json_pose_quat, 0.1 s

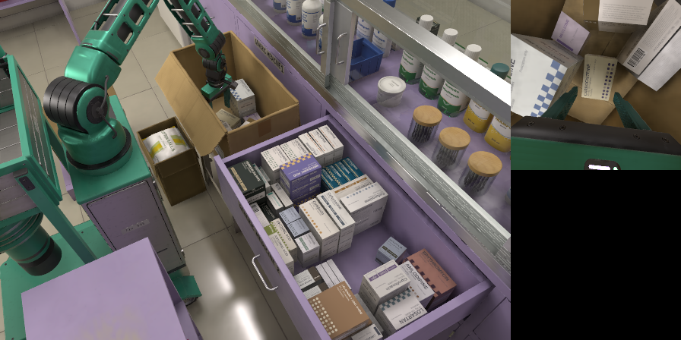R 715 267 477, -2 14 -99, -92 -38 -3, 88. Camera 357 -996 1617, 23 60 -77, 89 -44 -8
{"arm": {"position": [0.715, 0.267, 0.477], "rotation": [0.051, -0.830, 0.553, 0.048], "gripper": 0.088}}

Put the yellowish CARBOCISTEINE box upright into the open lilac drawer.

{"arm": {"position": [0.716, 0.267, 0.452], "rotation": [0.053, -0.830, 0.553, 0.047]}}
